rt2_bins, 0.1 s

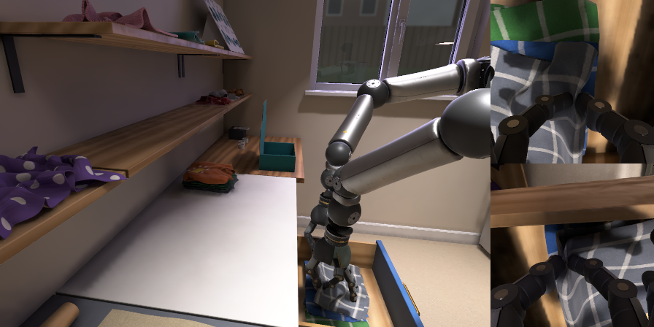R 557 -2 714, 9 13 -99, -100 -1 -9, 0, tips 0 -15 146, 23 78 145, 0 2 148, -23 77 145. L 554 166 715, 10 -5 -99, 99 1 10, 0, tips 0 11 144, 23 -78 145, 0 -6 145, -23 -89 140. Base. Camera 650 832 1268, 18 -93 -32, -98 -19 2

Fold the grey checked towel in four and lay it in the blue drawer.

0 129 126 126 128 128 128 255 128 128 128 128 128 128 128 128 128 128 128 128 129 126 125 128 129 128 255 128 128 128 128 128 128 128 128 128 128 128 128 128 128 128
